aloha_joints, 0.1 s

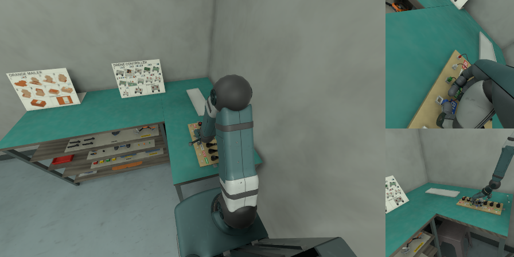R joints 3 30 135 -23 0, 510 -7 17, 2 -1 -100, 100 -4 2, 6, tips 17 32 106, 18 62 108, 6 44 74. Torso joints 618. Base. Head -14 49. Camera 15 154 746, 64 -16 -75, -25 -97 0
[0.049, 0.529, 2.349, -0.405, -0.009, 0.06, 0.017, 0.032, 0.106, 0.018, 0.062, 0.108, 0.006, 0.044, 0.074, 0.618, 0.000, 0.000, 0.000, -0.251, 0.855]

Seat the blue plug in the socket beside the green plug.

[0.054, 0.551, 2.348, -0.428, 0.005, 0.06, 0.017, 0.032, 0.106, 0.018, 0.062, 0.108, 0.006, 0.043, 0.073, 0.618, 0.000, 0.000, 0.000, -0.252, 0.855]
